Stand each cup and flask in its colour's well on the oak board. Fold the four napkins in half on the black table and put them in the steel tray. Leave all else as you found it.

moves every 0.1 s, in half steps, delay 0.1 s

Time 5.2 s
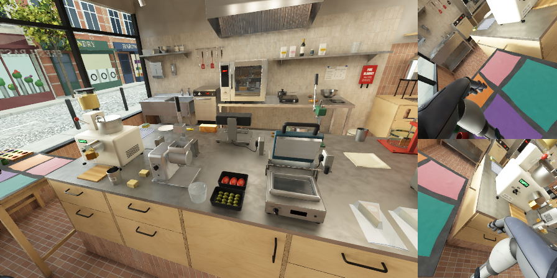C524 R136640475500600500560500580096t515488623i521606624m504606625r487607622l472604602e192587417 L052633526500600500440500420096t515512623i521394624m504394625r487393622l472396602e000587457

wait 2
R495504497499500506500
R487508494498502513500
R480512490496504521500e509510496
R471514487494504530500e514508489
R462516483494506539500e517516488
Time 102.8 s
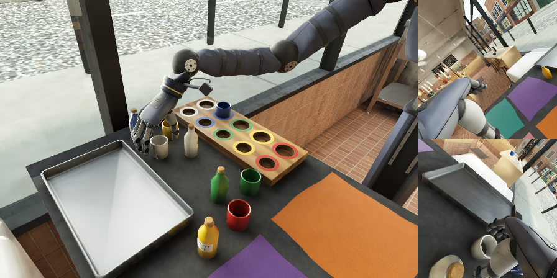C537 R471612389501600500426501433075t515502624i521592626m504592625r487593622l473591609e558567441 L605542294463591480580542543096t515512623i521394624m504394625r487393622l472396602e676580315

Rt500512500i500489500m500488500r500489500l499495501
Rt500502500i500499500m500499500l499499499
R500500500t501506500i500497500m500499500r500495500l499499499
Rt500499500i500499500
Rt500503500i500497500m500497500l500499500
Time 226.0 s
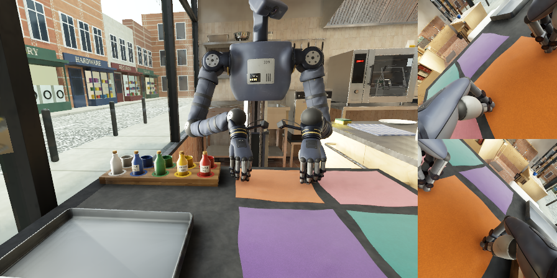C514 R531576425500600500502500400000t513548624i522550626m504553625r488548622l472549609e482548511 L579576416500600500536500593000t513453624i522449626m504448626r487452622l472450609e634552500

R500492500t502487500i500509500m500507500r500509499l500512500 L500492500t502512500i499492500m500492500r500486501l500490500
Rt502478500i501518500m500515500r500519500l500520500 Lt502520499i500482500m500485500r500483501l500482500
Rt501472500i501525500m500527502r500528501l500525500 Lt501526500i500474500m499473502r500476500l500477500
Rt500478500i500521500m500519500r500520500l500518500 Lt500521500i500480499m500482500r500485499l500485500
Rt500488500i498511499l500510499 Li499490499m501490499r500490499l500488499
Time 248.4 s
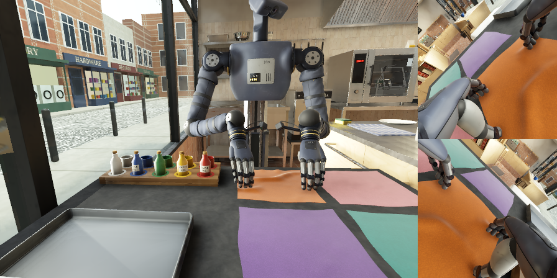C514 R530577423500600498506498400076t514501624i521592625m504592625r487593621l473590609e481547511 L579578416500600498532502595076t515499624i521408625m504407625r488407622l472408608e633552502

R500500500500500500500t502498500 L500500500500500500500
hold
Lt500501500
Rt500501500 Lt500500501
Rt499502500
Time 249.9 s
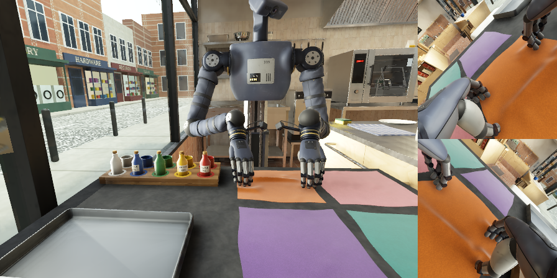C514 R530577423500600498506498400050t515512624i521576625m504579625r487579621l472589609e481547511 L579578416500600498532502595054t515491624i521423625m504421625r488420622l473417611e633552502

Rt500505500i500496500m500495500r500495500 Lt500494500i500505500m500505500r500505500
Rt500505500i500496500m500495500r500495500 Li500504500m500505500r500505500
Rt500505500i500496500m500495500r500495500 Lt501494500i500504500m500505500r500505500
Ri500496500m500495500r500495500 Li500504500m500505500r500506500
Rt500505500i500496500m500495500r500495500 Lt501495500i500504500m500505500r500506500
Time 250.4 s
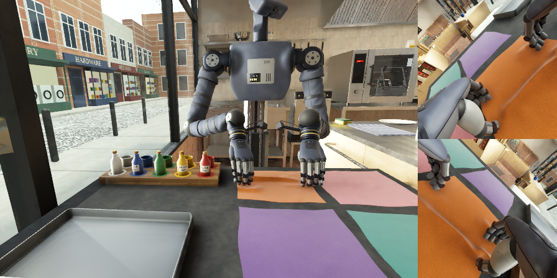C514 R530577423500600498506498400039t515516624i521569625m504571625r488571621l472590609e481547511 L579577416500600498532502595042t515487624i521430625m504429625r488428622l472410609e633552502

Ri500496500m500495500r500495500 Lt500495500i500504500m500505500r500506500
Rt500505500i500496500m500495500r500495500 Lt500494500i500504500m500505500r500506500
Rt500505500i500496500m500495500r500495500 Li500504500m500505500r500506500
Rt500505500i500496500m500495500r500495500 Lt500494500i500504500m500505500r500506500
Rt500506500i500496500m500495500r500495500 Lt500494500i500504500m500505500r500506500
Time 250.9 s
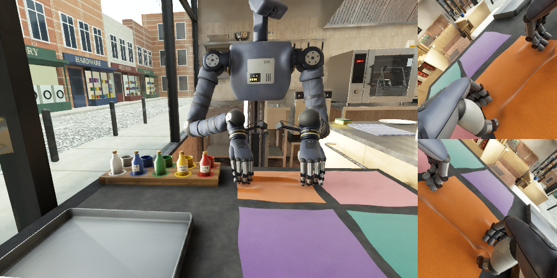C514 R530577423500600498506498400028t515520625i521563625m504563625r488563621l472590609e481547511 L579577416500600498532502595031t515483625i521436625m504437625r488437622l472410609e633552502

Rt500506500i500496501m500495500r500495500 Lt500493500i500504500m500505500r500506500
Rt500506500i500496501m500495500r500495500 Lt500493500i500505500m499505500r500506500
Rt500507500i500495500m500495500r500495500 Lt501492500i500505500m499505500r500506500
Rt500507500i500493500m500495500r500495500 Lt501492499i500505500m500505500r500506499
Rt500508499i500493499m500494499r500495500 Lt500491499i500505500m500505500r500506499
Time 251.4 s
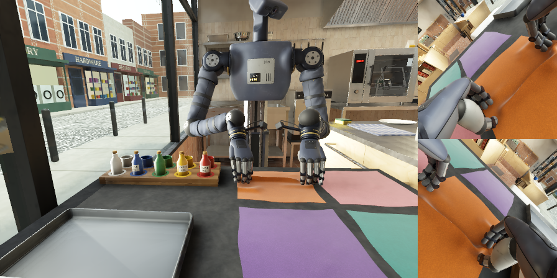C514 R531577423500600498506498400015t515525625i521556626m504555626r488555622l472590609e481547511 L579577417500600498532502595019t515478625i521443625m504445625r488447622l472410609e633552502

Rt500504499i500493499m500494500r500495500 Lt500498499i500505500m500505500r500505500
Ri500494498m500495500r500495500 Li500505500m500505500
Rt500505499i500499499m500501500r500495500 Lt500501500i500506499m500504500
Rt501510498i499497499m500500499r500497500 Lt500498500i500502499m500501499
Rt501513497i499497499m500500499 Lt500492499i500503499m500502499
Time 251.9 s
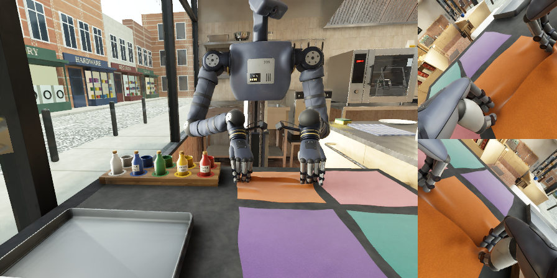C514 R530577423500600498506498400005t515529625i521550625m504549625r488548622l472590609e481547511 L579577416500600498532502595008t515474624i521451625m504452626r488453622l472410609e633552502

Lt501489498i500503499m501502499
Ri500495498m500498499 Lt501490498i500502499m501503499
Li500502499
Lt500496499m500502500
hold
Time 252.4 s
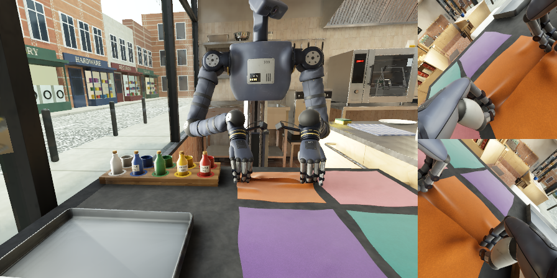C514 R530577423500600498506498400001t515534624i521550625m504549625r488547622l472590609e481547511 L579578416500600498532502595000t515465623i521454624m505456624r488453622l472410609e633552502

hold
hold
Lt500496499
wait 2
R500504500497500500500t500507498i499496498m500499499r500501500l500498501 L500502500497500500500i500502500m500499500r500499500l500502501
R502508501494500501500t500504499i499502499m500504500r499506500l500491502 L500506500t500498500i500496501m499493500r500496500l501513502
R500508503t500501500i500508500m500510500r500511500l501479501 L500504500494500501500t500502501i501487502m499486501r500489500l500519502
R500508503496500502500t500499501i500509500m500510501r499512500l501477499 L498504499494500501500t500501501i500490501r500492500l500522500
R502508501494500501500t500495501i500511501m500510501r500507500l502488498 L498504499494500501500t500506502i500488500m500488501r500489500l499509499
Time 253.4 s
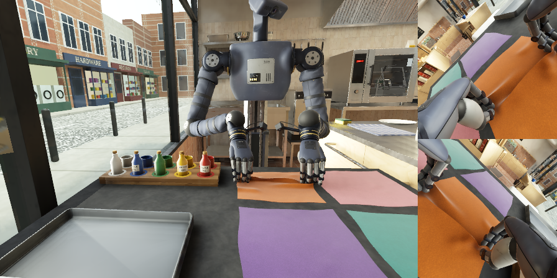C514 R531577423500600495506495400006t515535623i521555625m504556625r487555622l472574611e481548513 L579578416500600494532506595002t515464623i521448626m504446625r488446622l472426611e633552504

R502508501494500501500t500494501r500507500l500497499 Li500491499m500494500r500494500l500504499
R500508503494500501500t501491501i500505500m500505500r501507500l500502500 L500504500497500500500t500510501i500491500m500493500r500492500l501498499
R502506504t501490501i500503500m500504500l499502500 L500504500494500501500t501509501i500496500m500497500r500496500l501500499
R502506504499500502500t501487501i500504500m500505500r500505500l500504500 L499504502t501514501i500495501m500494501r500494500l500496499
Rt501486502m500503500 L499504502t501514501m500496500
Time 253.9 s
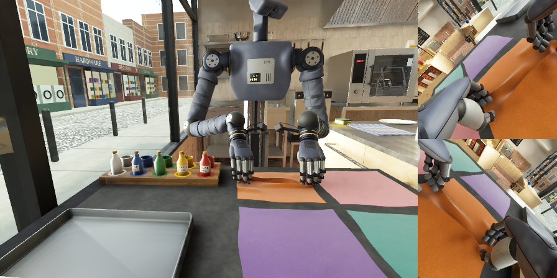C514 R531577423499599490506490401018t515532623i521565625m504566625r488566622l472568609e481548515 L578577416499599489532510594018t515468624i521435625m504436625r488435622l473433609e634552505

Rt501486502r500502500 Lt501513501i500497500
Rt501487502 Lt501511501
Rt501487502
Rt501484502i500502500m500503500r500503500l500503500 L500506503t501512501i500497500m500496500r500497500l500498500
R502508507t501484502 Lt501513501
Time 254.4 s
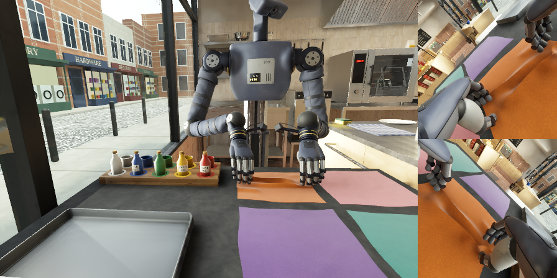C514 R531577423499599489506489401026t515527624i521568626m504569625r488569622l473571609e481548515 L578577415499599489532511594028t515475623i521432625m504432625r488431622l472429609e634552505

R504508508t501483501i500502500m500502500l500502500 Lm501496500
Lm501497501
Rt501483501i500503500m500502500r500502500l500502500 L500506503t501514501i500496500m500495501r500498500l500497500
Lt501514502i500496500m500495501
R502510507t501482500i500504500m500504500r500504500l500504500 L499506504t501516501i500495500m500494500r500496500l501495500
